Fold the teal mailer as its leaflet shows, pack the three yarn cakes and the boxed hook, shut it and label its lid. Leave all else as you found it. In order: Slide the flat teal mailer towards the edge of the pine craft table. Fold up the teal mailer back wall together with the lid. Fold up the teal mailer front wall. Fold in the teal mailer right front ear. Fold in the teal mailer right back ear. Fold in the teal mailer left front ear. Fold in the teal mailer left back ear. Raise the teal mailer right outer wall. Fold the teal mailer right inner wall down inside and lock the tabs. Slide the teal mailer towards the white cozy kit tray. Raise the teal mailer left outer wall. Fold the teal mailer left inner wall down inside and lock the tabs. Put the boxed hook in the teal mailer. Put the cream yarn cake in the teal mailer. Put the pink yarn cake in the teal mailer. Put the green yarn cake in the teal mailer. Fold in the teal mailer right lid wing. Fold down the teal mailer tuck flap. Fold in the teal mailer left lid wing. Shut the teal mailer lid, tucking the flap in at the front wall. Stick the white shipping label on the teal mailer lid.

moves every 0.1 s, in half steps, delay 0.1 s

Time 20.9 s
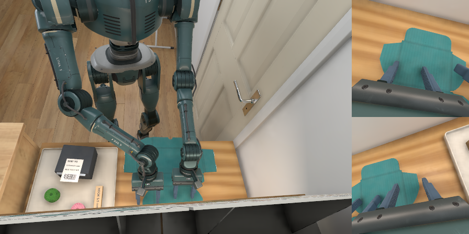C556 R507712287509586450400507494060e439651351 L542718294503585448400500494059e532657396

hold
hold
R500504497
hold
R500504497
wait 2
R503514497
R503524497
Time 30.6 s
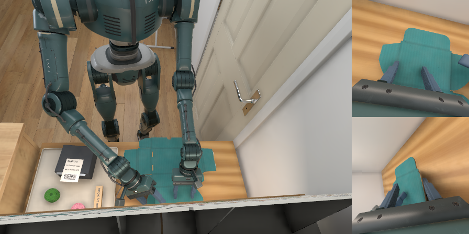C556 R515710284566562458430571494061e423658354 L542718294503585448400499493059e532658396

R494508497500500500460
R489514497500500500460
R487516496500500500460
R486516497500500500460
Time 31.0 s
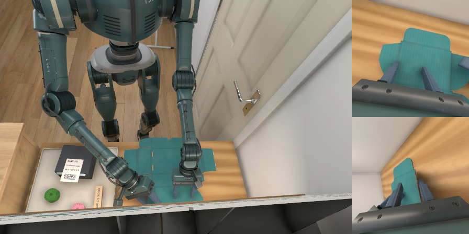C556 R513712284566562458429571494031e422658354 L542718294503585448400500493059e532658396

R486518497
R486518497
R491512497
hold
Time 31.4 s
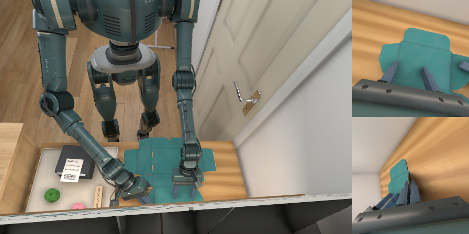C556 R510715284566562458430571494003e421659355 L542718294503585448400500493059e532658396

hold
L497506506
L497484509
R499504499500500500507 L493474533501502499500
L491474564496500499500
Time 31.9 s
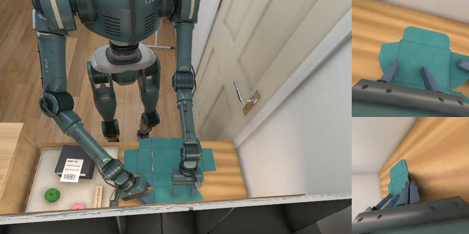C556 R510715283567562458430571494002e421659355 L541715295503586450400499494060e532661399

L485488584490500499500
L482492586483500500500
L482498589479498499500
L482498589476498499500
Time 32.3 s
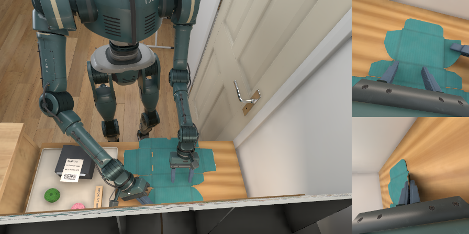C556 R510715283567562458430571494003e421659355 L538712313504581442400500493060e528675423

L482498589476498499500
L481498588476498499500
L482508586479500499500
L486522579484500499500
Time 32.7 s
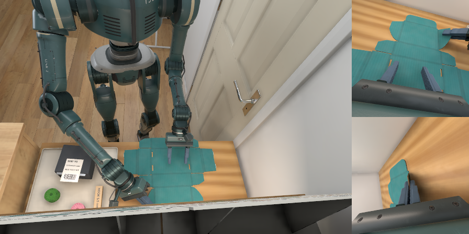C556 R510715283567562458430571494003e421659355 L534712332506570428400500492060e524680449

L492526551492500500500
R500502500500498503507 L497526520
R500486506493490501500 L500530503
R500464511482482502500 L500532500
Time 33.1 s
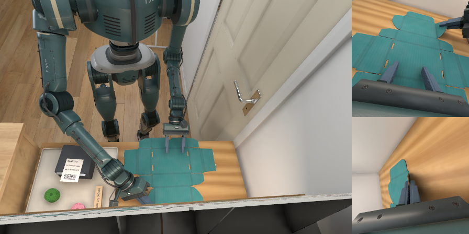C556 R510715284567562458430571492003e419659354 L533717341506565424400500492060e523679458

R500450520476476502500e455490492 L499532504
R500450523475474506500
R500454528476474507500
R502456533475476509500
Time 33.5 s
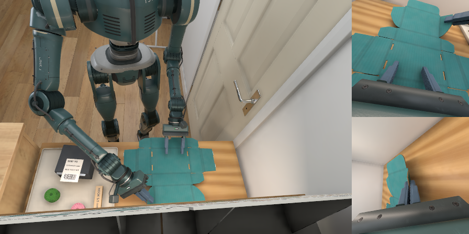C556 R510705288572556459431565469003e410657354 L533717340506562422400499492060e523679458

R500460537476476510500
R500464540476478513500
R500470545475480514500
R500474548476480516500
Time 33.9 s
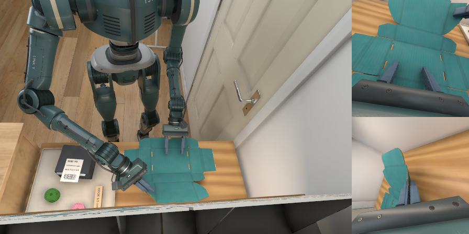C556 R509696295573554459433550446003e403657355 L533717340506562422400499492060e523679458

R500480551477482517500
R502486552476484519500
R500492554475486520500
R502496555476488521500
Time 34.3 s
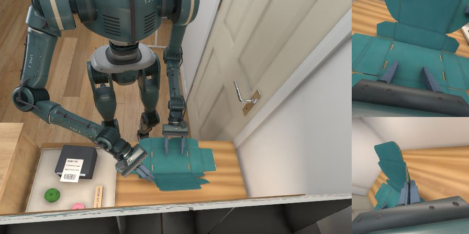C556 R507691306571555456434529431003e399659358 L533717340506562422400499492060e523679458

R502502555476490524500 L501532507
R502508555476492524500
R502514552476496524500e506516517
R502520552476498524500
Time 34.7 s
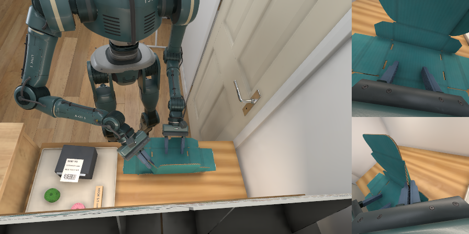C556 R506690317563556447434503425003e399663363 L533717340506562422400499492060e523679458

R502524549476500524500
R502530549476502524500
R500534545476504524500
R502538541478506523500
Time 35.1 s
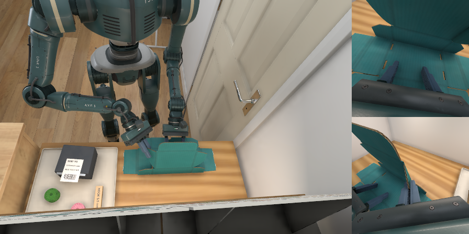C556 R505693326554554436434480428003e401667368 L533717340506562422400499492060e523679458

R503542537478510523500
R502546535476512521500
R503550531478514520500
R503550528477514517500
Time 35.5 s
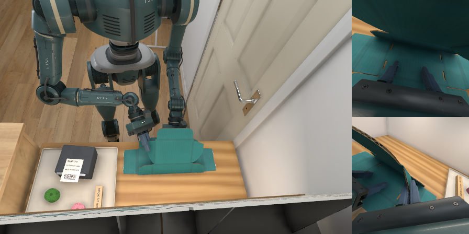C556 R503701336538546420433454442003e409674380 L533717340506562422400499492060e523679458

R506538517485510513500
R507518504497502509500
R507498487518490513507e496490473
R505482472537480520500e485478446
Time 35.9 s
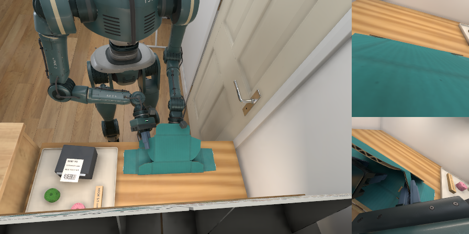C556 R503706339530541414434444450003e411675381 L533717340506562422400499492060e523679458

R507474459545474522500e487468431
R507474456545470522500
R505478455544466521500
R505484455543464519500
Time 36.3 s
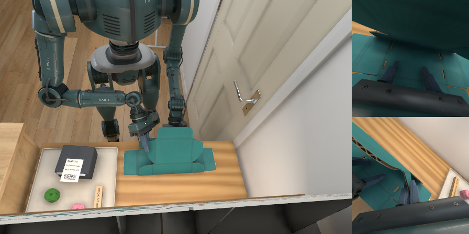C556 R503698332535569437455454424003e409667366 L533717341506562422400499492060e523679458

R505490455540462520500
R505496455538458518500
R505498458537456517500
R504500459534456514500
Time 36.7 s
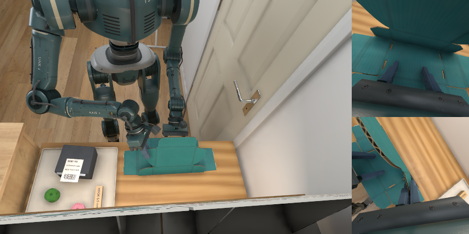C556 R503694324538586465481470406003e410659355 L533717341506562422400499492060e523679458

R504500462528454511500
R507502465524450510500
R507502467520448506500
R507504470517448503500
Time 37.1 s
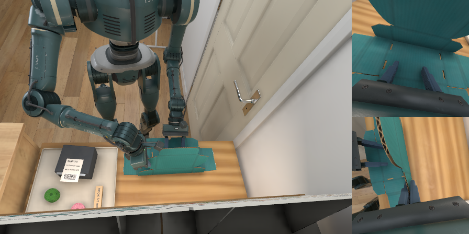C556 R504692316536593502523493403003e418647345 L533717340506562422400499492060e523679458

R507504473514446500500
R505504475513448498500
R504504482508464500500
hold
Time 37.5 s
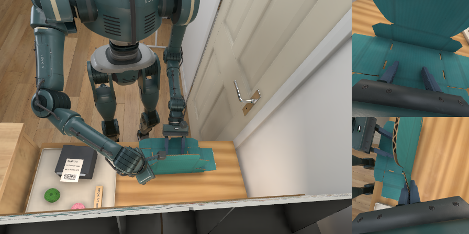C556 R506692311530592524558503418003e429641341 L533717340506562422400499492060e523679458

R499502496
R497502497500500500500
R499502496500500500540 L501532507510500499474
R496502490500500500540
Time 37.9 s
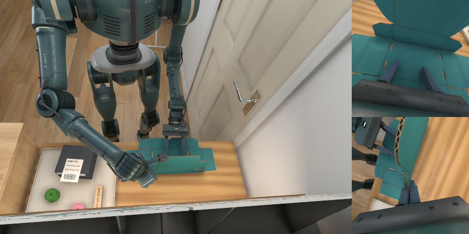C556 R506692311530592526560503420003e430641341 L533717340506562422400499492060e523679458

R493502482500500500540
R476500479500500500540
R453498482500500500539
R446500498497504500500 L500512506
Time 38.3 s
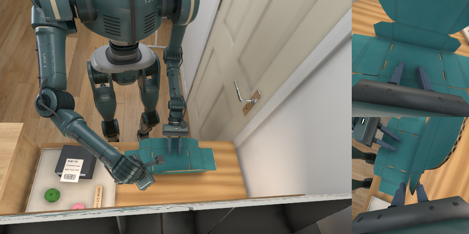C556 R501692308530592525560503420034e426640341 L533717340506562422400500492034e523679458

R456504519492508500500 L500490503
R473508547483516500500 L501476493513518496500
R489512571476520499500 L503470486514538489500e582498468
R506516585473524499500 L504480490518550484500e599492460
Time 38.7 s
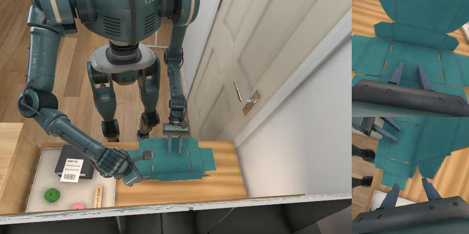C556 R493693314531594513553495415060e409647345 L533714340501567426400502501034e531679455

R518516588472524500500 L503486489518552484500
R526516587472524500500 L501490487518552484500
R532516585472526497500 L497496486518552487500
R535520582472526497500 L496498487518554487500
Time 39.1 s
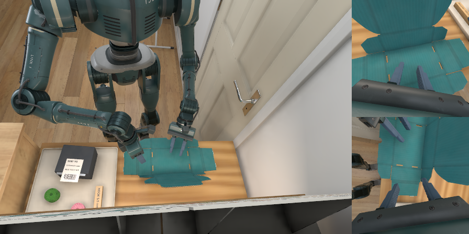C556 R497697333532594487536475410060e406655352 L533710337483577439409511540034e550675443

R537524576470526499500 L496500487518552484500
R542530572470526499500 L497502486518552484500
R544536566470526499500 L496502484517552486500
R544544555473524499500 L497500486517552486500
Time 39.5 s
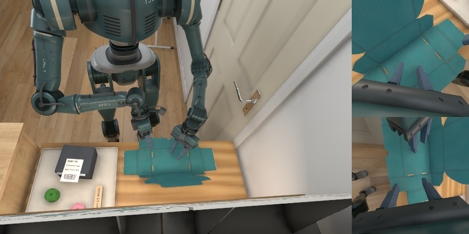C556 R505702349528588461518455412060e418665362 L532710334472587460433512573034e559668428

R540548542476520499500 L497500486517552486500
R526534525484512502500 L498498487517552486500
R510512510494504500500 L498498487518550484500
L500508483517546486500
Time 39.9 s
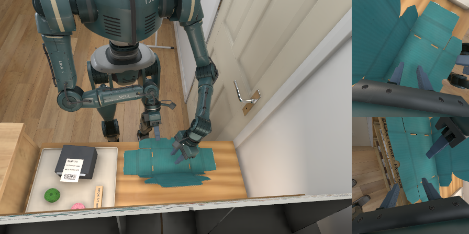C556 R512710357522581446508443418060e427669369 L532710331469593480463508593034e560662416

L501520479513538490500
L501528487507524493500
L501530496
L500530500
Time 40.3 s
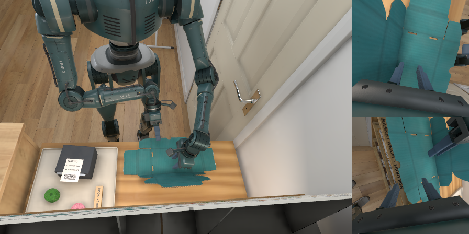C556 R512710357522581445507443418060e427669370 L532715328474597498492500600034e556656403

L500528503
L500526503
L500530506
L500534506
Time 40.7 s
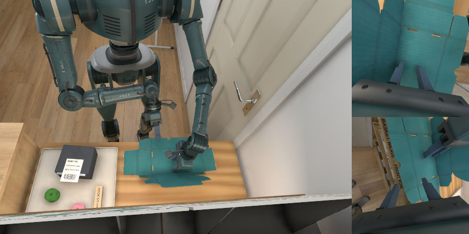C556 R512710357522581445507443418060e427669370 L532718328474597497492501600034e555656403

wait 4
R503500497
hold
hold
R503516486500498500500
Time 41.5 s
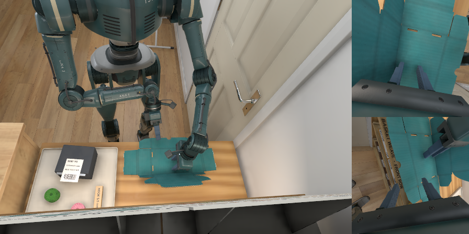C556 R512710357522581445507443418060e427669370 L532718328474597497492500600034e555656403

R503530477
R501536476501498501500
R503532477
R501524482
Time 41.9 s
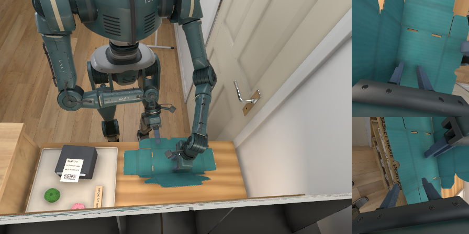C556 R512716354523581446508443418060e426669369 L532718328474597497492500600034e555656403

R501514484
R503500486
R503488486
R503478486
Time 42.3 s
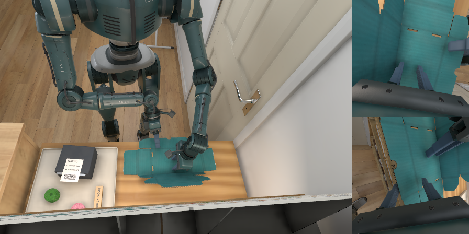C556 R513718351523581446508443418060e426669369 L532718328474597497492500600034e555656403

R503472480503500500500e500486480
R504470470508500500500
R505470463511502500500
R507472456516502501500
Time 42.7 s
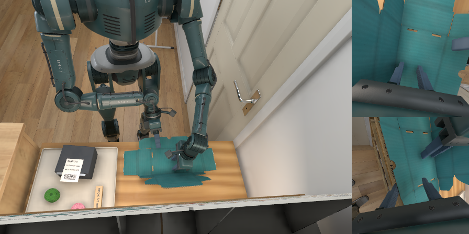C556 R513712349523584451509448415061e426666364 L532718328474597497491501600034e555656403

R505480455520502503500
R505488452518500501500
R505496452516500501500
R504506450513502501500
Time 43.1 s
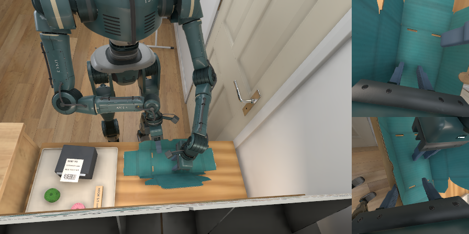C556 R514707341522590463510460409061e428662360 L532718328474597497491501600034e555656403

R505516449509502503500
R504524453
R503528460500500500500
R501528467500500500500
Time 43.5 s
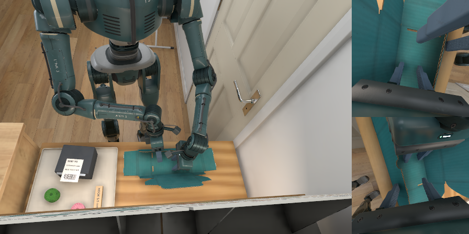C556 R515709333521593468510466406060e429661358 L532718328474597497491501600034e555656403

R500528472
R498514487499502501500
R497500506499502501500
R496490524503500500500
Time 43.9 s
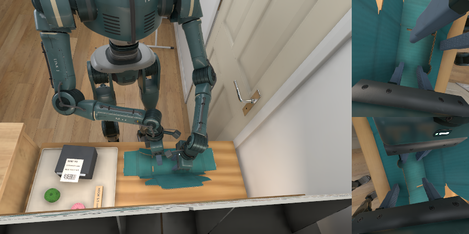C556 R515710332520594472510469405060e430660358 L532718328474597497491501600033e555656403

R495488540507500501500 L500534508
R496492550513500501500
R498498551516500501500
R497502531
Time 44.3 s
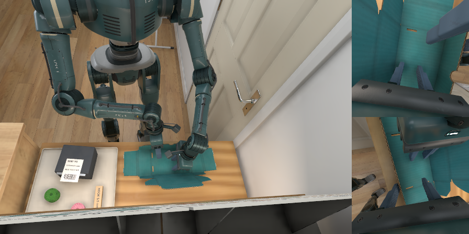C556 R514708341520596478510476403060e428662360 L532718328474597497491501600033e555656403

R500502508504500501500
hold
hold
R463504475492500506540
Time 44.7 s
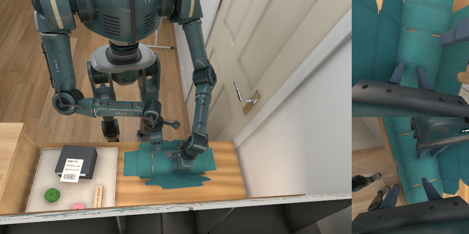C556 R513708344519596481510479403060e428662360 L532718328474597497491501600033e555656403

R428504454485502510540
R423506444485502510540
R446506444489502509537
R477504441
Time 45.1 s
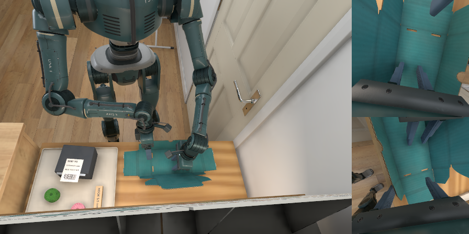C556 R500708335514595472510470405087e418661357 L532718328474597497491501600033e555656403

R505502441
R528502452
R542502469
R552502481
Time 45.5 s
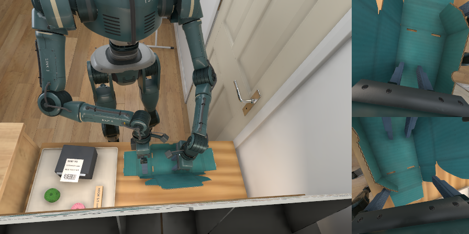C556 R502708325512595471510469405110e423658355 L532718328474597497491501600033e555656403

R547502487
R508500483508496491500
R469498475517492483500
R447500471521490479500
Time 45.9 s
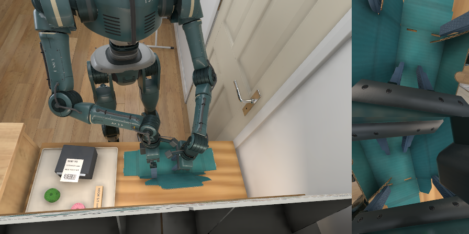C556 R508708322514595473511471405110e427657354 L532718328474597497491501600033e555656403

R450506473522488480500
R465522482525486488500
R477534495527484496500
R485528516523482508500
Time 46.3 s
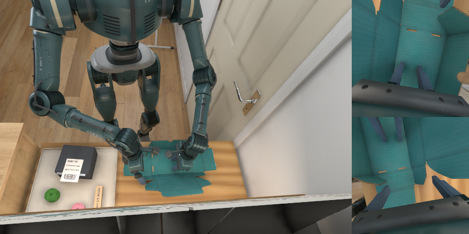C556 R498709317529595491517486403110e414657353 L532718328474597497491501600033e555656403

R489516534514482520500
R499508544504488524500
R507508547499498521500
R517506539497512517500
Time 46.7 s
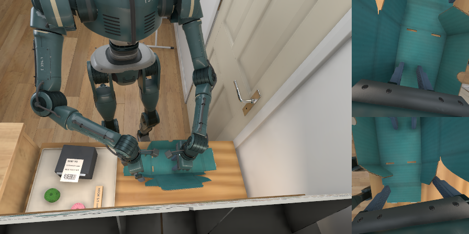C556 R496713325517599504529499404110e419656352 L532718328474597497491501600033e555656403

R523504531497522514500
R517502517499516510500
R509502506501506504500e508496497
hold
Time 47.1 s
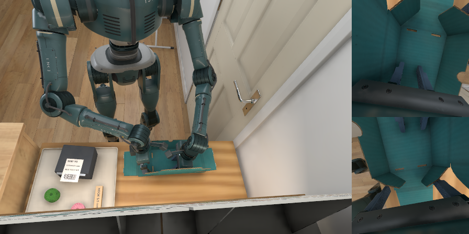C556 R499713330508600501518499402110e423656353 L532718328474597497491501600033e555656403

hold
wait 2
R501504499
R501506499
hold
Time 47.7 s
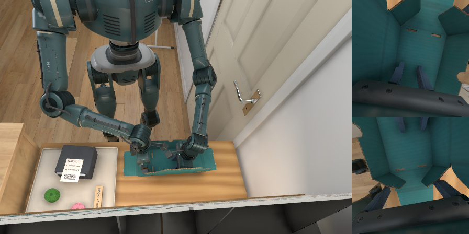C556 R499713331508600501518500402110e423656353 L532718328474597497491501600033e555656403

hold
hold
R506500494494502500460
R511500489492506500460
R513500487490508499462
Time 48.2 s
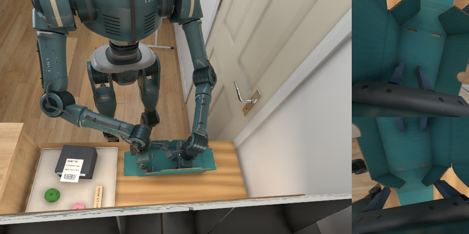C556 R499713330509600499516497401101e424656353 L532718328474597497491501600033e555656403

R514498489490506499500
R518500493492504500500
R525500494494504500500
R530500496497502497500
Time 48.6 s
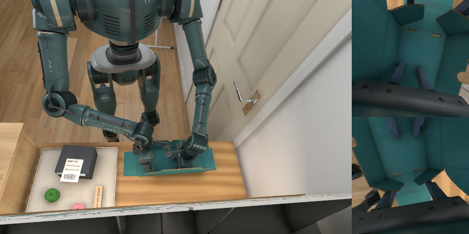C556 R503713328509599491512490401068e427656353 L532718328474597497491501600033e555656403

R534502500500500494500
R537502500500500494500
R540502503500500494500
R541500501500498494500
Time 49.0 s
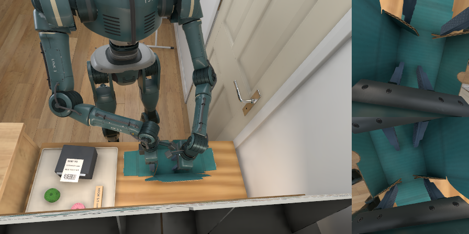C556 R509713329512599491510489401068e432656354 L532718328474597497491501600033e555656403

R538500501501498496500
R525502500
hold
hold
